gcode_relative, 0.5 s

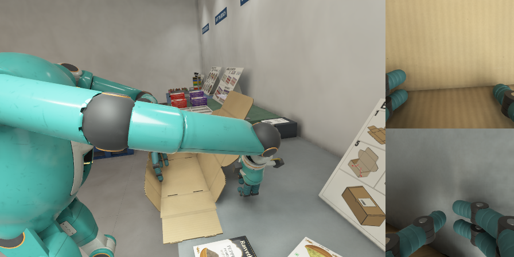R 608 -191 837, 2 58 -81, -1 -81 -58, 7, tips 0 -13 145, 12 11 147, -12 11 147. L 371 0 830, 14 -3 -99, -13 -99 1, 92, tips 0 55 146, 12 -54 147, -12 -54 147. Base. Camera 402 -735 1197, 12 95 -29, 98 -16 -9

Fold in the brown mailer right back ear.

T1 G91 G1 X0.0 Y0.0 Z0.0 A0.0 B0.0 C0.0 S6.9
T2 G91 G1 X45.4 Y21.9 Z2.5 A0.4 B-7.3 C3.6 S92.6
